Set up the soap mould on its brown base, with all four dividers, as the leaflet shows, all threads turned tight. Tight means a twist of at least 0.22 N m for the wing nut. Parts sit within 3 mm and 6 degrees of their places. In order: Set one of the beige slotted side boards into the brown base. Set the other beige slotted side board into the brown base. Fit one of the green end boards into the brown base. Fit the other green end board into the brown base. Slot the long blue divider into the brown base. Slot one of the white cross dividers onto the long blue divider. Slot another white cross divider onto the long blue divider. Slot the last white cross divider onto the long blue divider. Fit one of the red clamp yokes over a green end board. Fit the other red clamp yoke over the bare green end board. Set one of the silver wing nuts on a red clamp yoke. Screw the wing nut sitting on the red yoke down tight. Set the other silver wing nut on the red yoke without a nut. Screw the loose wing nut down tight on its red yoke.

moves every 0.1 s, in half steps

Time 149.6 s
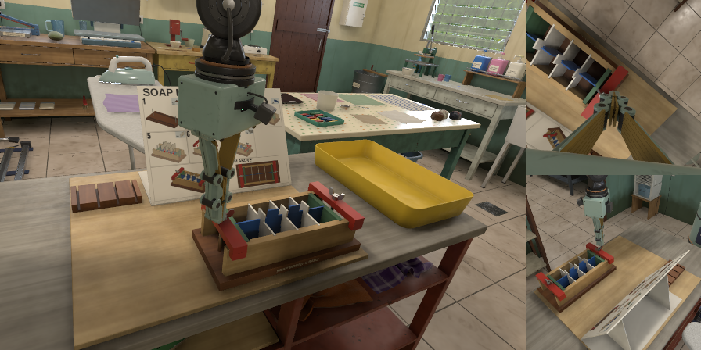C527 R485583377501600501451501413000e399417370

R482498551498458502500
R505502552498458502500
R528502543500456502500
R542502529500456502500
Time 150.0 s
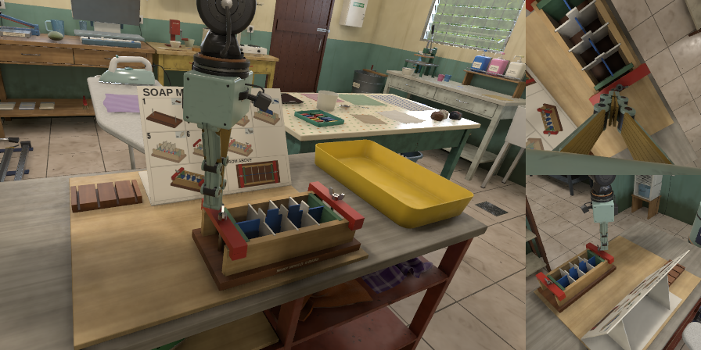C527 R485583387501600499482500402000e399418376

R553502507500458502500
R556500493502458500500
R543500470502456498500
R529500456502456498500
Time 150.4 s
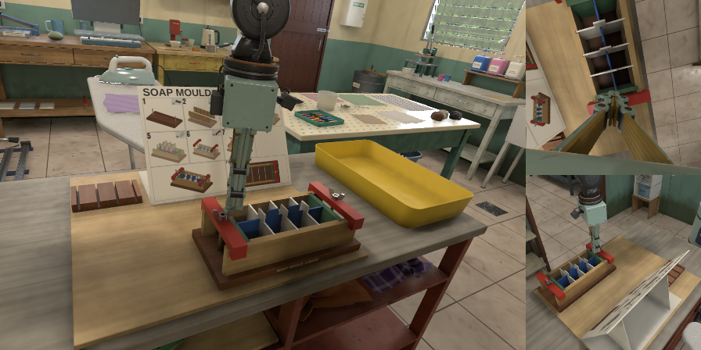C527 R494583387499600499510499401000e405424375

R505500449502458498500
R483502450502458498500
R461500463500456498500
R452500476498456498500
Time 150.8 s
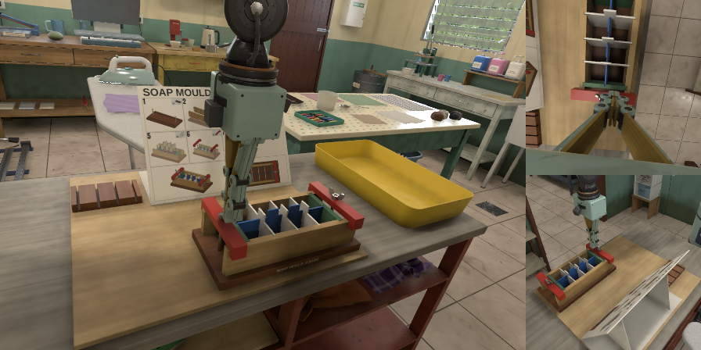C527 R493583376500600501546501411000e403422369

R447500497498458500500
R450498517498458502500
R464500537498456502500
R482500551498456502500
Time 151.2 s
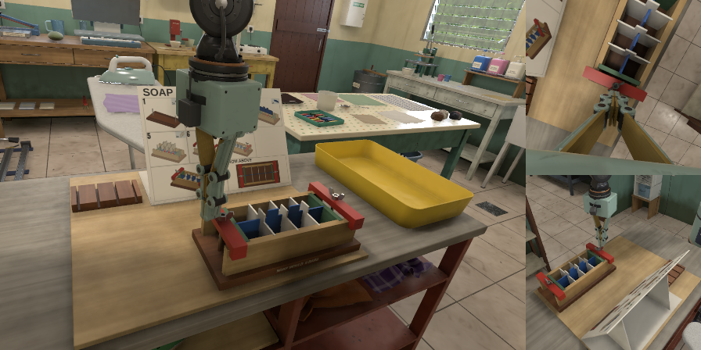C527 R483583378501600500572499431000e398416371

R509502553501456504500
R524502547501456504500
R543502533500458502500
R550500516500458500500
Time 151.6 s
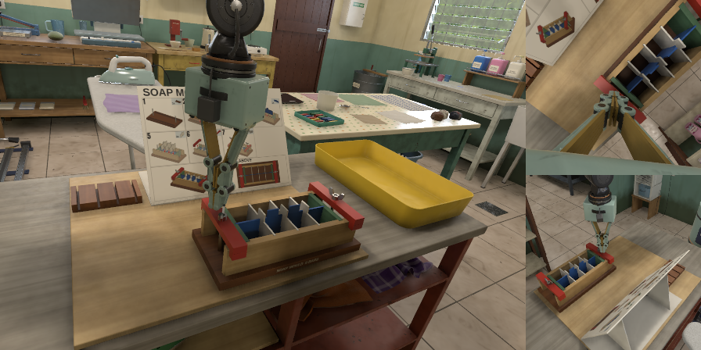C527 R487583388500600499591500458000e400420377

R549500492502456500500
R543502470502456498500
R526502454502458498500
R507500447502458498500
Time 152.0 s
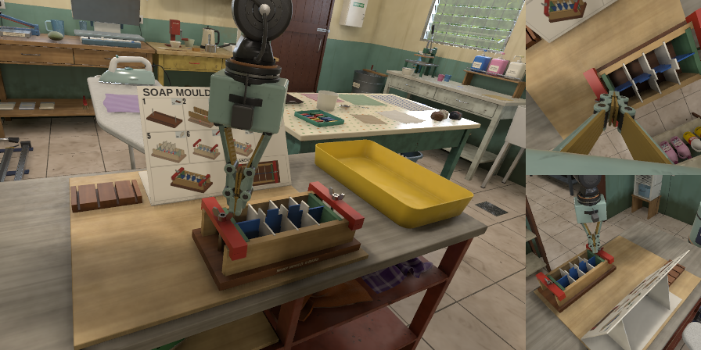C527 R496583383499600499599501490000e405424374

R487500447502456498500
R470500455500456498500
R455500478500458498500
R447500499498458500500
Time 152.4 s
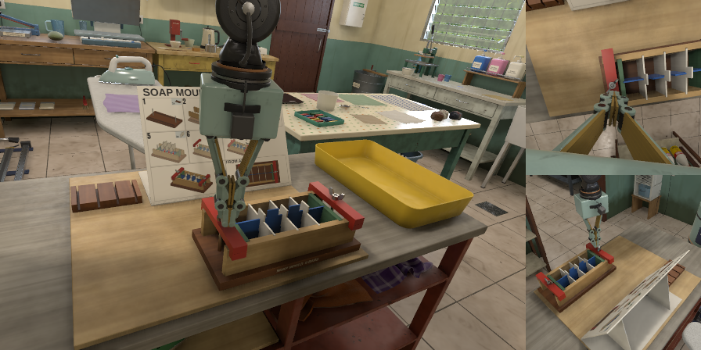C527 R491583375501600501597499522000e402420369

R450498521498462502500
R465500539498470502500
R480500549499484504500
R497498551500494502500
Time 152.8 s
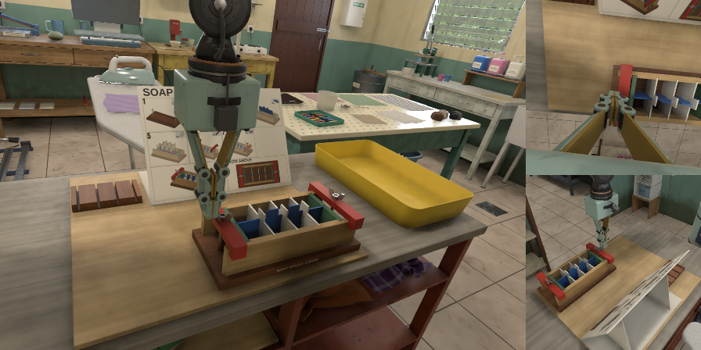C527 R483583381501600500590499543000e398416373

R504490534
R506480511502502502510
R513478494
R522484485502500502520
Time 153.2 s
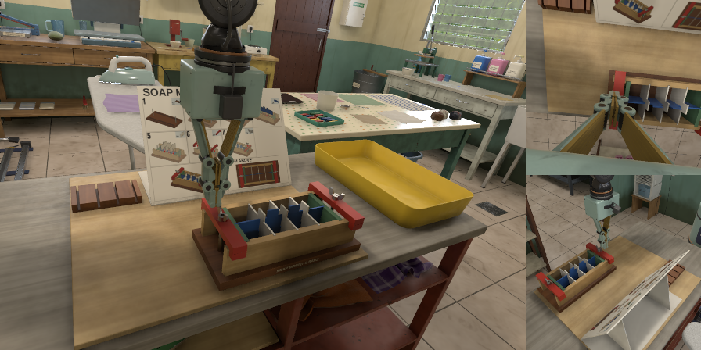C527 R484580385500600500590500543000e397416375

R526492483
R526496483500500500500
R517500490
hold
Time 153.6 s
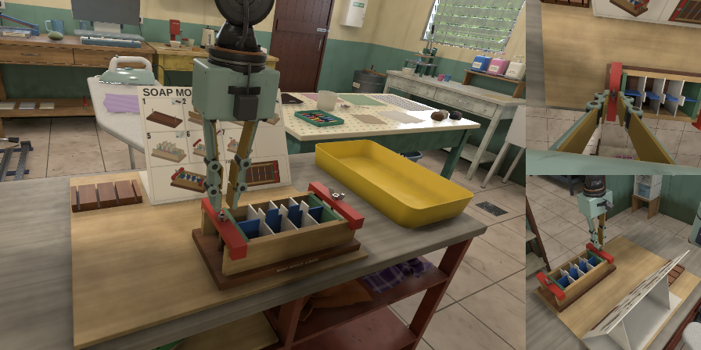C527 R489579381500600500590500543020e400418373

hold
hold
hold
R500510500
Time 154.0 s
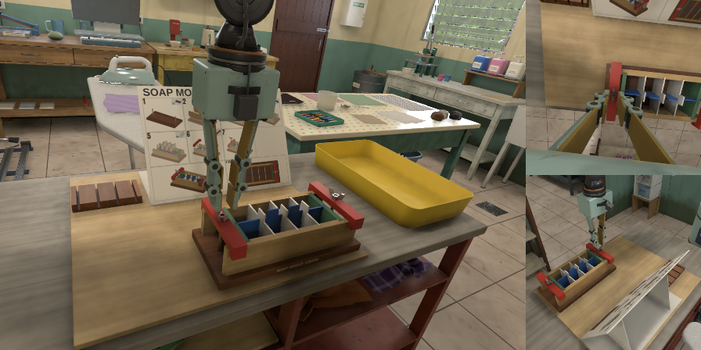C527 R489579381500600500590500543020e399418373

R500520500
R500524500
R500518500500500500480
R500510500
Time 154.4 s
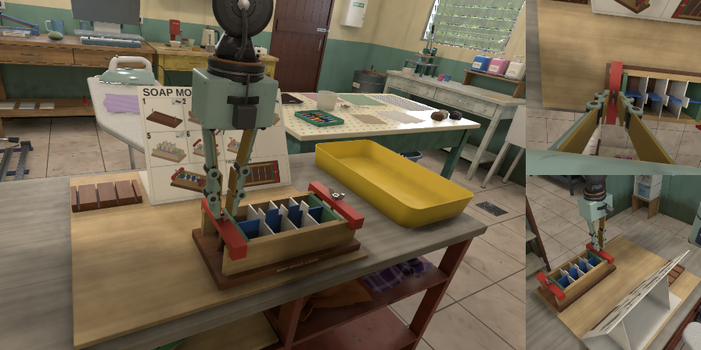C527 R489583381500600500590500543020e401420373

hold
hold
R500500500
hold
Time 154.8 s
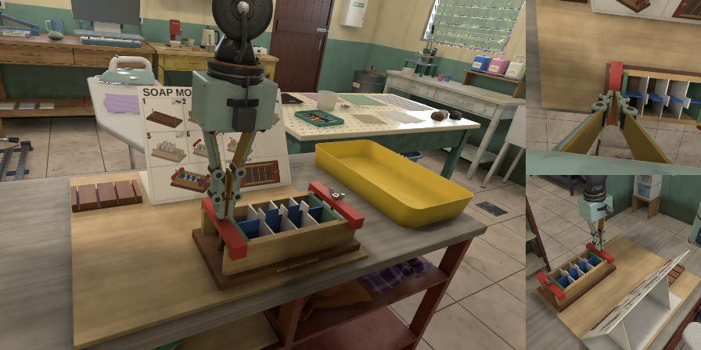C527 R489583381500600500590500543003e402420373

R500500500500502500500
R500502500500516500500
R500504500500532500500
R500504500500548500500
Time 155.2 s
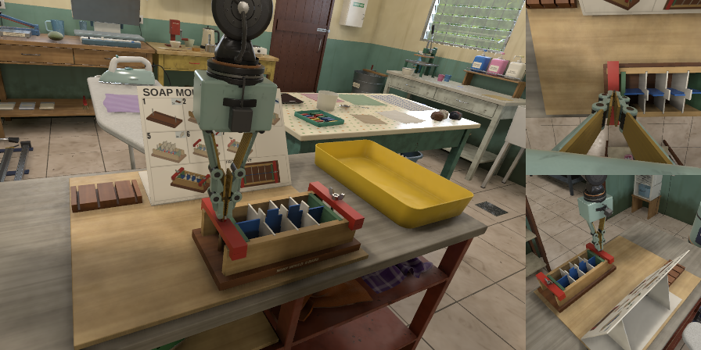C527 R489583381500600500595500532003e402420373

R500504500500560500500
R500504500500566500500
R500504500500568500500
R500504500500568500500
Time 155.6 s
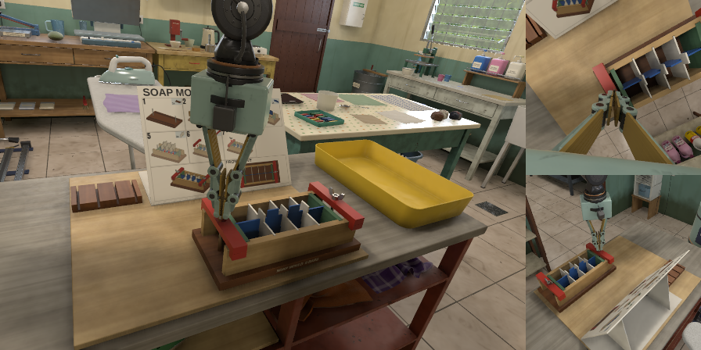C527 R489583381500600500598500479003e402420373

R500504500500568500500
R500504500500568500500
R500504500500566500500
R500504500500566500500
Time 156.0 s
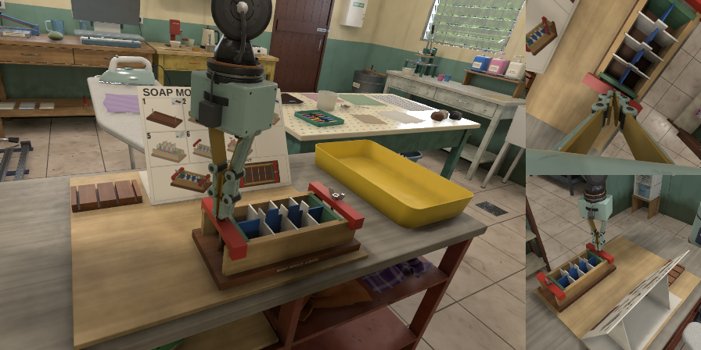C527 R489584381500600500576500435003e401420373

R500504500500568500500
R500504500500568500500
R500504500500568500500
R500504500500568500500
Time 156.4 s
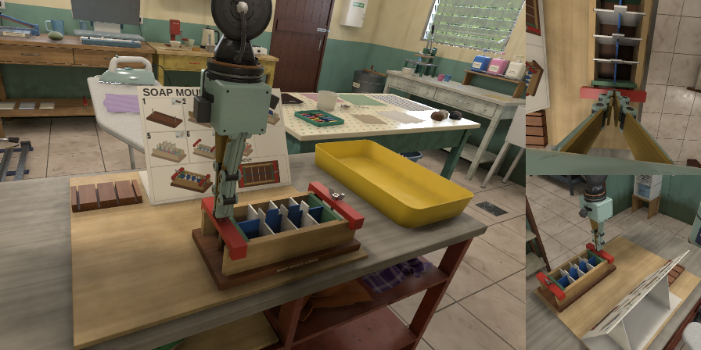C527 R489584381500600500535500406003e401420373

R500504500500568500500
R500504500500570500500
R500504500500570500500
R500504500500560500500
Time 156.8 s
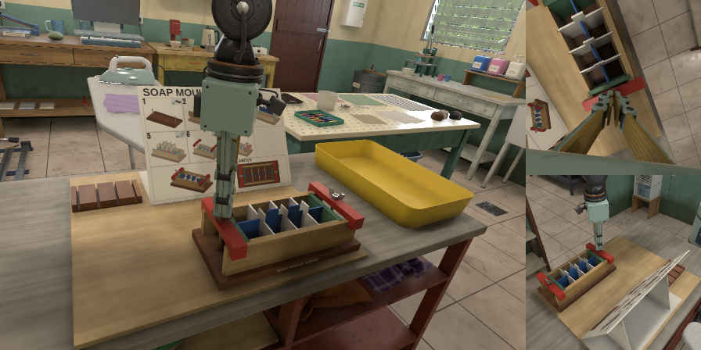C527 R489584381500600500488500401003e402420373

R500504500500546500500
R500504500502528500500
hold
R500504500500510500500
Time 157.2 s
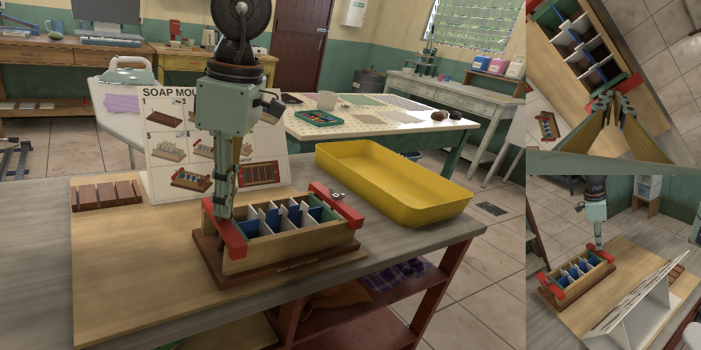C527 R489584381500600501476501403004e401420373

hold
hold
R500500500500500500500
hold
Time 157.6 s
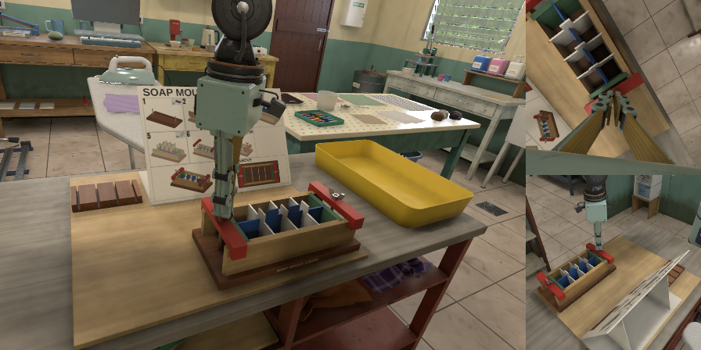C527 R489584381500600500478500402003e401420373

hold
hold
R500500500500506500510
R500500500500506500508
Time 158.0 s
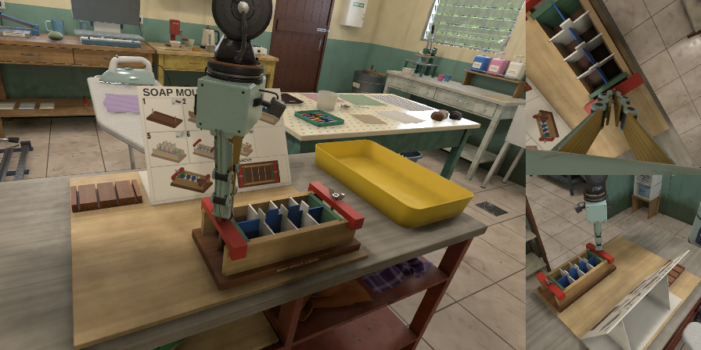C527 R489584381500600499477499403012e402420373

hold
hold
R500498500500502500506
R500482500502506500500
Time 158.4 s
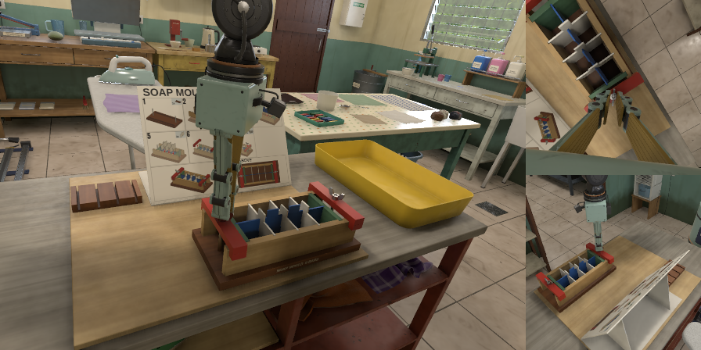C527 R489583381500600499475499403014e401420373

R500460500502508500522
R488430498500504500500
R471410498500500500515
R445410495
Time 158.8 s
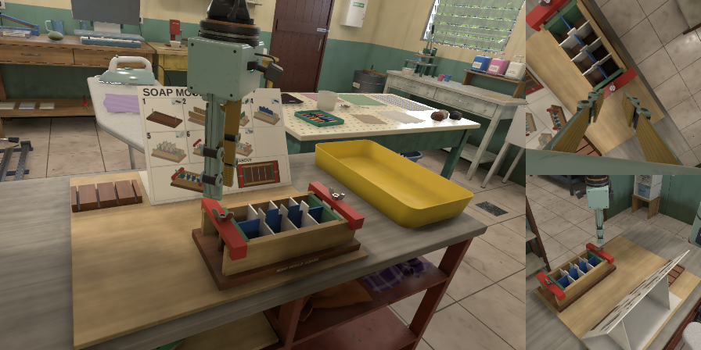C527 R486570381501600500472500404045e393412372

R428424491500500502505
R432446493
R449464495
R473484497
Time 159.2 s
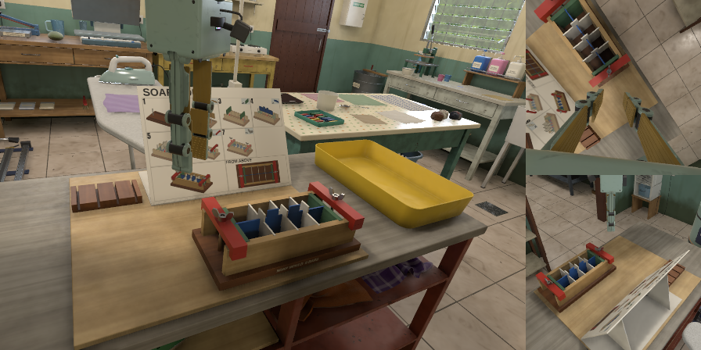C527 R472557380502600500472501404050e378401370

R490496499
hold
R500502500
hold
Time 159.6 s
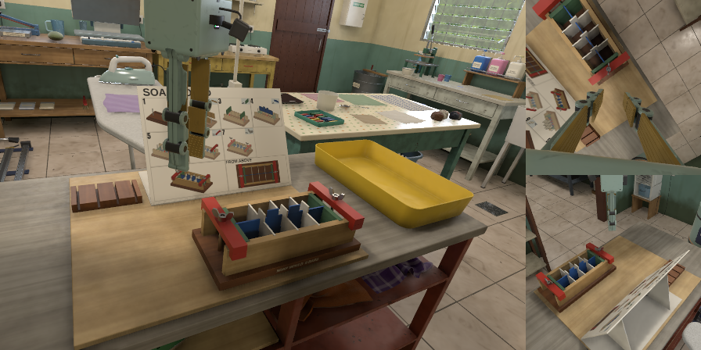C527 R472556379500600500472500404050e378401370

hold
hold
hold
hold
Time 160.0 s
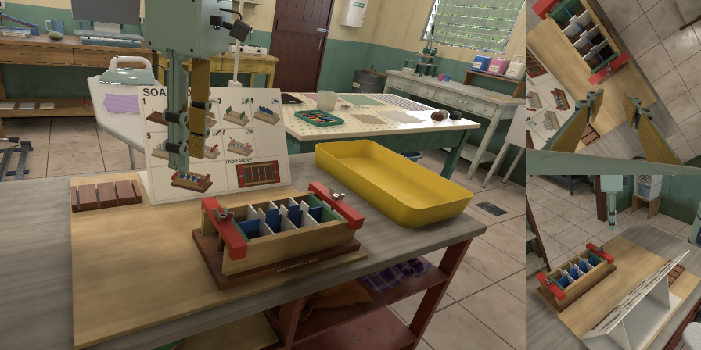C527 R472556379500600500472500404050e378401370

hold
hold
hold
hold
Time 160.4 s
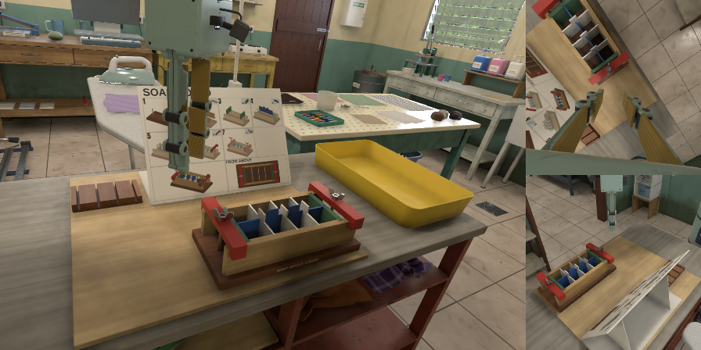C527 R472556379500600500472500404050e378401370

done
